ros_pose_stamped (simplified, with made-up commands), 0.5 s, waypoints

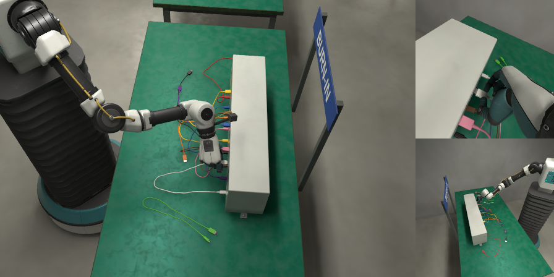R 322 -697 110, 31 -15 -94, -67 -74 -10, 5, tips 17 32 107, 18 58 109, 7 45 62, -10 43 56, -22 42 51. Base. Camera -228 -1219 1344, 39 43 -82, 77 -64 3
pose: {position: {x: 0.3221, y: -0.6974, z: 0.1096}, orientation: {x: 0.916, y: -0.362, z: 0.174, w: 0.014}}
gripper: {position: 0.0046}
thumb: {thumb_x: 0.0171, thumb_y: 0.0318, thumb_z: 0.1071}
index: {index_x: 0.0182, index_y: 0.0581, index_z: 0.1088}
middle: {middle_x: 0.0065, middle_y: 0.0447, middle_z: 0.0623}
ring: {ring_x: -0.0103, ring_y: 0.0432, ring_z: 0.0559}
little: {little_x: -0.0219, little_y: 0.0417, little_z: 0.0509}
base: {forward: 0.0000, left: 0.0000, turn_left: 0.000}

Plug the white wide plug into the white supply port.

pose: {position: {x: 0.3278, y: -0.6990, z: 0.1105}, orientation: {x: 0.908, y: -0.384, z: 0.164, w: 0.030}}
gripper: {position: 0.0000}
thumb: {thumb_x: 0.0196, thumb_y: 0.0440, thumb_z: 0.0989}
index: {index_x: 0.0221, index_y: 0.0403, index_z: 0.0969}
middle: {middle_x: 0.0060, middle_y: 0.0445, middle_z: 0.0630}
ring: {ring_x: -0.0105, ring_y: 0.0435, ring_z: 0.0558}
little: {little_x: -0.0213, little_y: 0.0409, little_z: 0.0512}
base: {forward: 0.0000, left: 0.0001, turn_left: 0.000}
